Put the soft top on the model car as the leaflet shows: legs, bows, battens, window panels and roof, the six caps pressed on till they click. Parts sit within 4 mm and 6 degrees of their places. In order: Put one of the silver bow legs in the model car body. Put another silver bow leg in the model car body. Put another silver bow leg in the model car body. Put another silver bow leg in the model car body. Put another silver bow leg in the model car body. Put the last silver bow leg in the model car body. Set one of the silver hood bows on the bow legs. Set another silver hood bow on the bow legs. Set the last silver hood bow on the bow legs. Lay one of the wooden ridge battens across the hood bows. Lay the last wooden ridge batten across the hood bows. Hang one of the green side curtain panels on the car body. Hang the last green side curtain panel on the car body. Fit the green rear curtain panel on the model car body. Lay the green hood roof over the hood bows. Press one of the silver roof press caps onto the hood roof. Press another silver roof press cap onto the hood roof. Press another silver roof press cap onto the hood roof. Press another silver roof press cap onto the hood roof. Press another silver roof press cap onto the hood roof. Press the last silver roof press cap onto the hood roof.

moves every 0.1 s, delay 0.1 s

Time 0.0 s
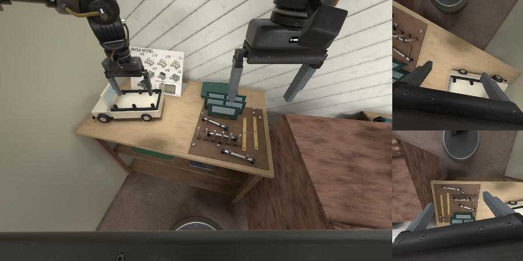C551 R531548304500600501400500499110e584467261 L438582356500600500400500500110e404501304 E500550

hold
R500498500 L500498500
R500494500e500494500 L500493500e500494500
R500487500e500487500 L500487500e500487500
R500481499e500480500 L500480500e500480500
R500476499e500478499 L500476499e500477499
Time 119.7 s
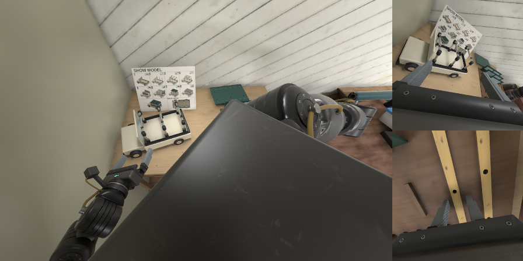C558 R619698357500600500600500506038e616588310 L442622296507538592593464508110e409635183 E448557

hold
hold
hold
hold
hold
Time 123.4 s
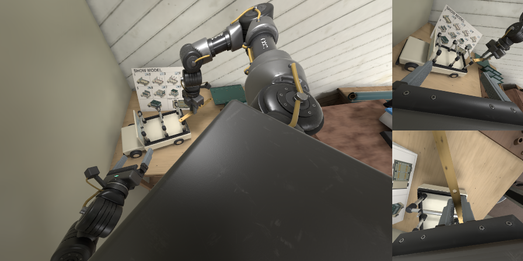C558 R490645367500600500566500425017e543549376 L441622296507538592593464508110e409636182 E448557

R441496504500511500500e443498498
R442497504501511500500e445500495
R443497505501512501500e446500491
R443497505501512501500e448499489
R444498505500511501500
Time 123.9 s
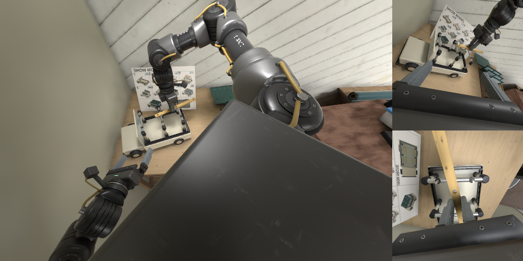C558 R461642370501600500550500413017e515547375 L441621296507538592593464508110e408635183 E448557

R447499504500510500500
R460502503501508500500
R473504502501505500500
R488504501
R497501501500501501500
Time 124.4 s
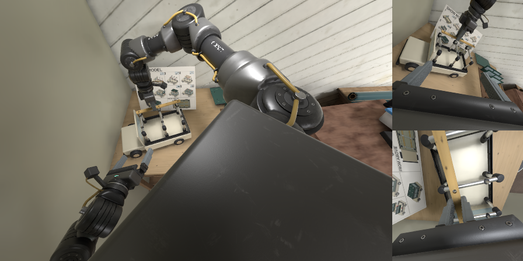C558 R438643372501600500535500407017e493549368 L442622296507538592593464508110e409636183 E448557

hold
hold
hold
R499509501
R500517502500501500500
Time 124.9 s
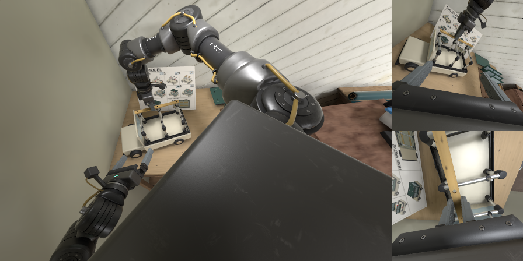C558 R437643372500600500535500406017e492550367 L441622296507538592593464508110e408636182 E448557

R500521501
R500518500
R500511500
hold
hold
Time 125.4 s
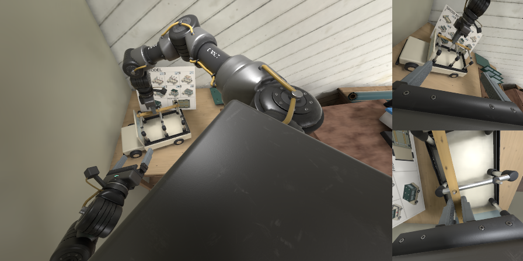C558 R437651372500600500534500406017e491555367 L441622296507538592593464508110e409636182 E448557

hold
hold
R501501500500500500510
hold
R500501500
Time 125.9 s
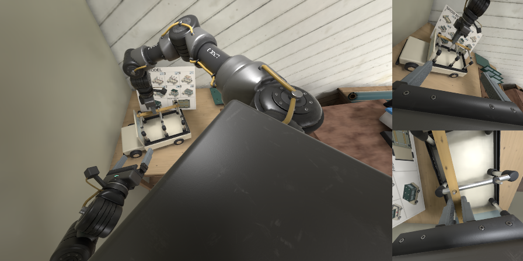C558 R437651372500600500534500406017e491555367 L441622296507538592593464508110e409636183 E448557

hold
R500493500
R501480500
R505470500500499500500
R513467499500497500500
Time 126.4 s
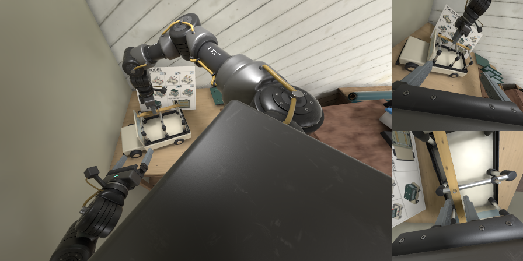C558 R437648372500600500534500406027e492553367 L442622296507538592593464508110e409636182 E448557

R524474498500495500500e527479511
R537486498499493500500e536485513
R548499498499492499511
R554508499499490500500
R556512498500489500500
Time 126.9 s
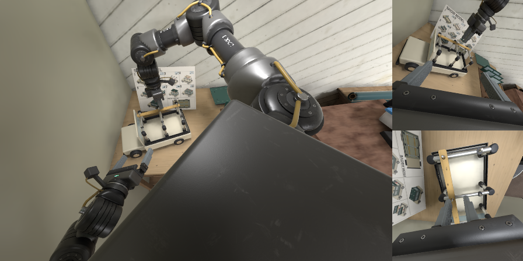C558 R451638372500600500543500409027e507545373 L442622296507537592593464508110e409636183 E448557

R557513497500490500500
R557512497500490499500
R556512497499490499500
R555513498499489500500e550505499
R556514498500489500500e550505496
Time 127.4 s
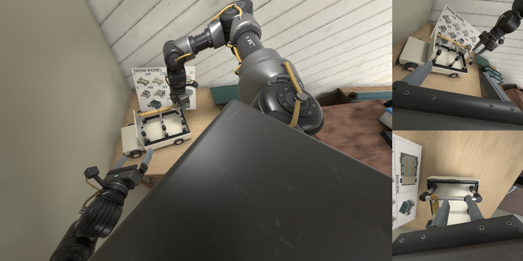C558 R479645371500600500558500419038e533549377 L441622296507538592593464508110e408636183 E448557

R556514498500489500500
R556514497500490500500
R555514497500490500500
R556514497500490499500
R556514497500490500500
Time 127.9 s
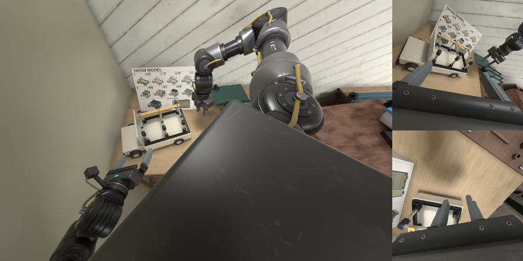C558 R507652369500600500573500431038e560552373 L441622296507538592593464508110e408636183 E448557

R556514497500489500500
R556514498500489500500
R556514498500490500500
R555514498500490500500
R555513498500490500500
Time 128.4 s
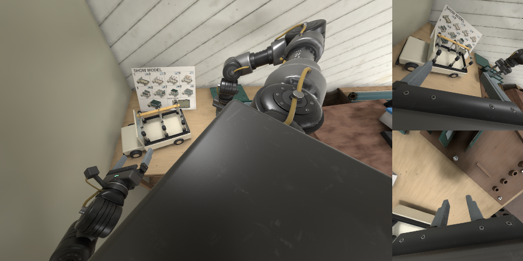C558 R536659368500600500584500446038e586556360 L441622296507538592593464508110e408635183 E448557

R555513498500489500500
R555513497500489500500
R555514497501489500500
R555514498501490500500e524498472
R556514498500490500500
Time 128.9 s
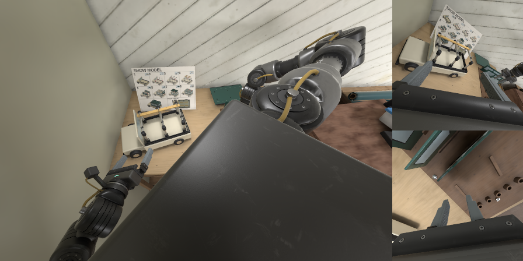C558 R564666367500600500593500462038e603555345 L441622296507538592593464508110e408636183 E448557

R555513498500490500500
R556513497500489499500
R555513498501489500500e510498485
R555514498501489500500e508501488
R556514498500490500500e505503490
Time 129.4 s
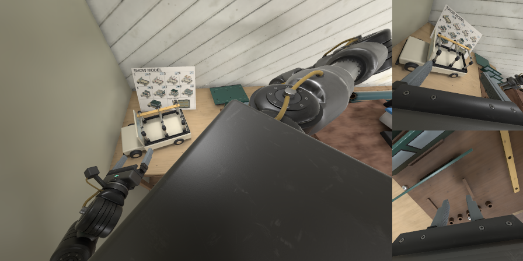C558 R592674366500600500598500480038e611553336 L441622296507538592593464508110e409636182 E448557

R555513498500490500500e505507490
R554512500501490499500e513523476
R551512499501490499500e517538464
R550514497500491500500e512547465
R545515496500492500500e503544477
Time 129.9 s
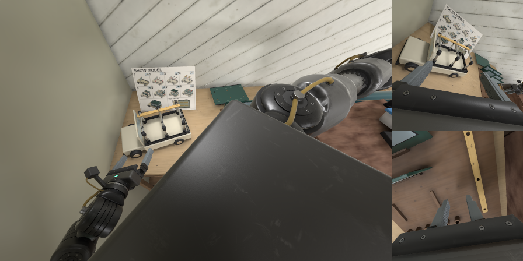C558 R620680365501600501600499498038e616562326 L441622296507538592593464508110e409636182 E448557

R532514497500493500500e497536489
R519511499e495525496
R508505500500498499500e497513499
hold
hold
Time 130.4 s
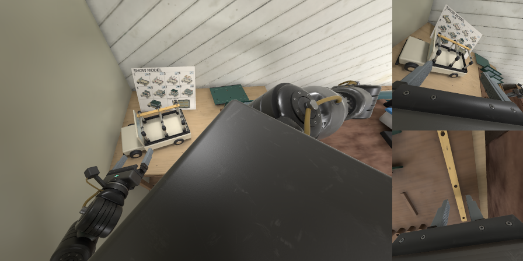C558 R635687364500600500600500507038e616578319 L441622296507538592593464508110e409636182 E448557

hold
hold
hold
R500500501
R500499501
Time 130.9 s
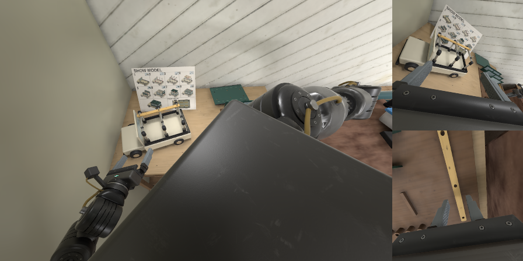C558 R635687364500600500600500508038e616578319 L441622296507538592593464508110e409636182 E448557

R500499501
hold
hold
R500507499
R500515499
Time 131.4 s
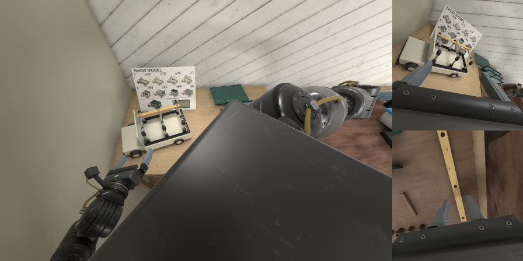C558 R635687365500600501600500508038e616578320 L441622296507538592593464508110e409636182 E448557

R500522498
R500524498499501500500
R500521498
R499514499
R499507499
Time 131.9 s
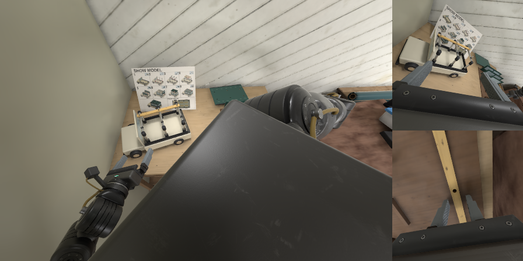C558 R635697364500600500600500507038e610591321 L441622296507538592593464508110e409636182 E448557

hold
hold
R500500500500500500462
hold
hold
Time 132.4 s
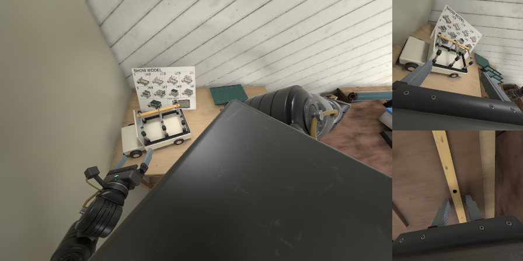C558 R634698364500600500600500507029e609593321 L441622296507538592593464508110e409636182 E448557

hold
hold
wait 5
R500500499
hold
hold
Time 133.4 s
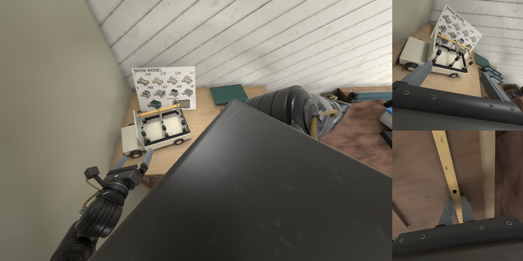C558 R634698364500600500600500507017e609593321 L441622296507538592593464508110e409636182 E448557

R499487499e508496490
R496473499e515491480
R488459499500502501500e520484473
R478453498500504501500e519481473
R470451498500506500500e518477477
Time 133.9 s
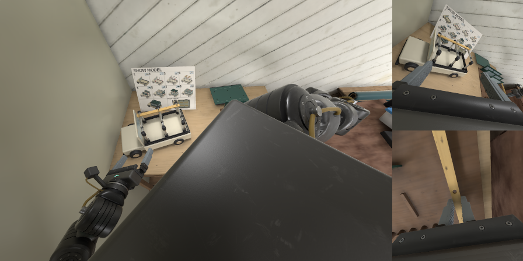C558 R631686364500600500600500505017e614589314 L441622296507538592593464508110e408636183 E448557

R463454498500507500500e516470485
R458460497500508501500e514463495
R454465497499509501500e510461503
R448474497499510501500e505465511
R444483496499511501500e500472518
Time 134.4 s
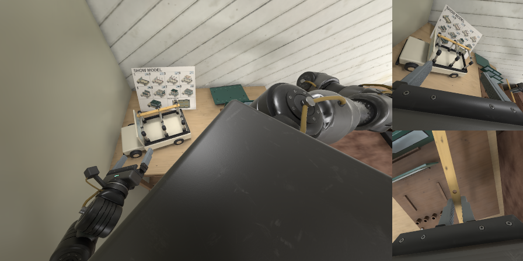C558 R612665362501600501600499492017e622573307 L441622296507538592593464508110e409636183 E448557

R441489495499511501500e496482522
R440492496500511501500e493485526
R441493496500512501500
R441492496500512501500e486491534
R441492496500511501500e480490541
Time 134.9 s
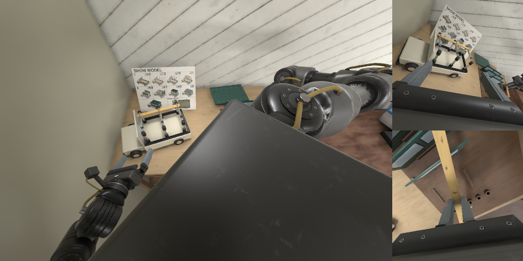C558 R583660360500600501596500472017e620564318 L441622296507538592593464508110e409636182 E448557

R441492496499511500500e477490545
R443492496499511500500e470487549
R443492497500511500500e465487550
R442492496500511500500e459488551
R442492496500512501500e453490549
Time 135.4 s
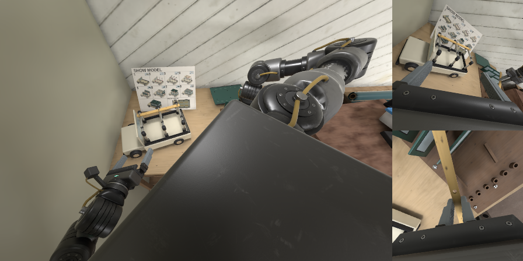C558 R553656359501600501589500454017e606558341 L441622296507538592593464508110e409636182 E448557

R442492495499512501500e449494546
R442492495499511500500e445497542
R442492497500511500500e441497539
R441492497500511500500
R443492497500511500500
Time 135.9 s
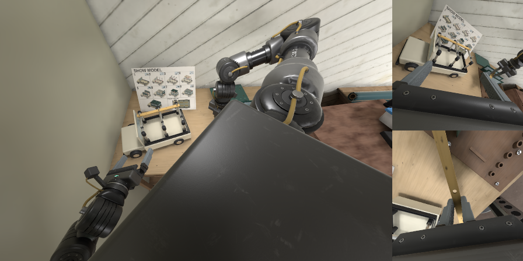C558 R524652357500600500578500437017e580555364 L441622296507538592593464508110e409636182 E448557

R443492496500511500500
R443492496500512500500
R442492496500512500500e435492515
R442492496500511500500
R442491497500511501500e438489503
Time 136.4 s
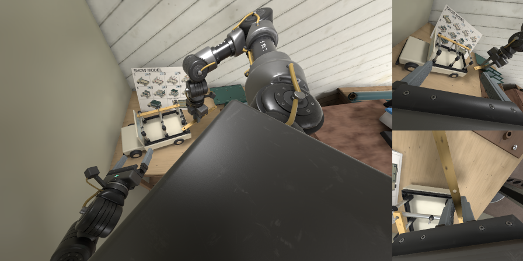C558 R495648355500600500564500423017e547553376 L441622296507538592593464508110e409636182 E448557

R442491496500511501500e440490499
R442491497500511500500e442492496
R443492496500511500500e445495493
R443493497500511501500e447496489
R444494496501511501500
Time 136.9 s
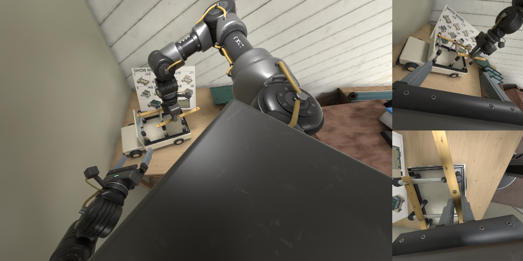C558 R465644353501600500548500412017e517548375 L442622296507538592593464508110e409636183 E448557

R448496497500510500500
R459499497500508500500
R472502498500505501500
R487503499501503501500
hold
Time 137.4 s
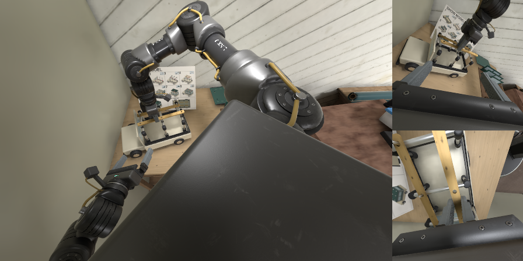C558 R445643352500600500535500406017e498548370 L442621296507538592593464508110e409636183 E448557

R501500501500500500500
hold
hold
R499505501
R499510502
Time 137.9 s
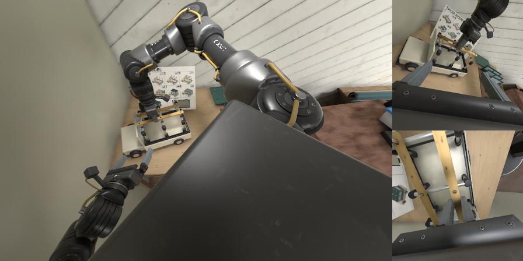C558 R444643352500600500535500406017e496548369 L441621296507538592593464508110e409636183 E448557

R500513501500501500500
R500513500
R500513500
R500512500
R500507500
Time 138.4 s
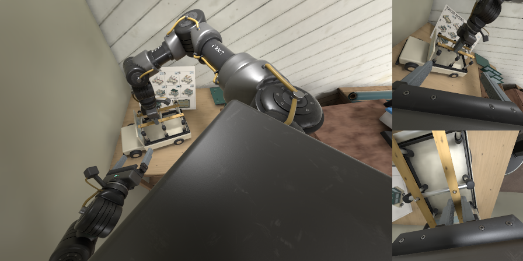C558 R444650353500600500534500406017e495552369 L441621296507538592593464508110e409636183 E448557

hold
hold
R501500500500500500510
hold
hold
hold
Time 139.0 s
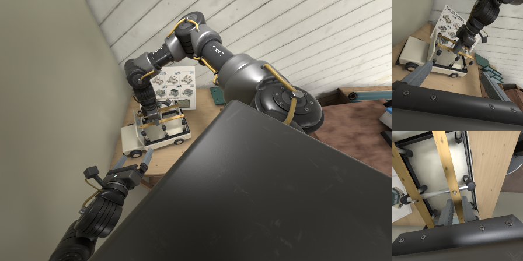C558 R444651353500600500534500406027e495554369 L441621296507538592593464508110e409636183 E448557

R500498499
R500487499
R501475500
R507468503e512477505
R517470505e518477506
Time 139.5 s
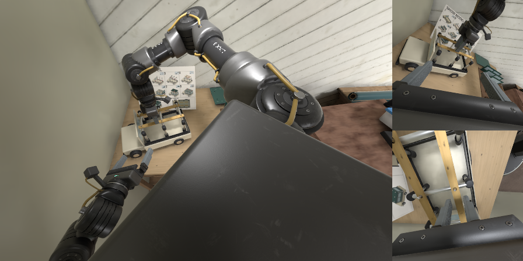C558 R444645353500600500534500406027e496551369 L442621296507538592593464508110e409636183 E448557

R530480510500502500500
R541493513500503500503
R550504516
R553508518499502500500
R555510518499503499500
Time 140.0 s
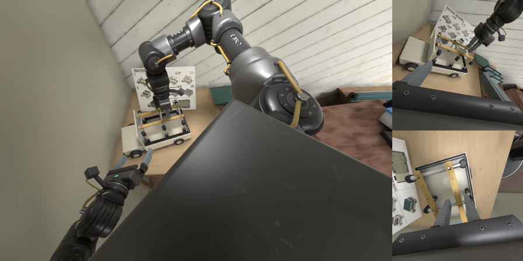C558 R462639359500600500531500405030e513545374 L441622296507538592593464508110e409636182 E448557

R554510518500503499500
R553510517500503500500e554505501
R554510517500503500500e555504498
R554510517500503500500
R554510518500503500500
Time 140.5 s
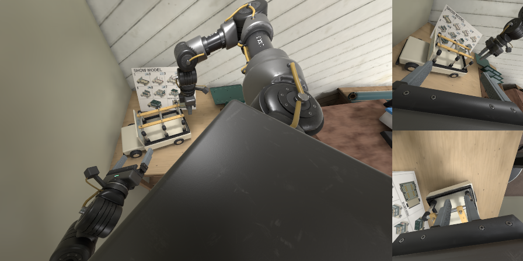C558 R490644368500600500526500403030e541548376 L442622296507538592593464508110e409636183 E448557

R554510518500503500500
R554510517501503499500
R554510517501503499500
R554510518500503500500
R553510518500503500500
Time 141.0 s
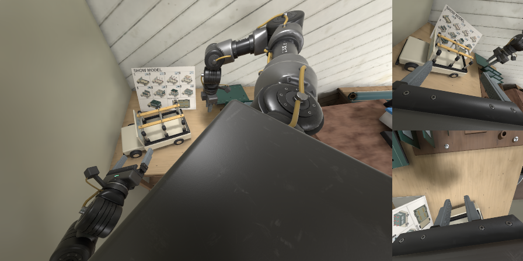C558 R517650377500600500521500402030e568553370 L441622296507538592593464508110e409636183 E448557

R554510518500503500500
R553509517
R554509518501503500500
R553510517501503499500
R554510517500503499500
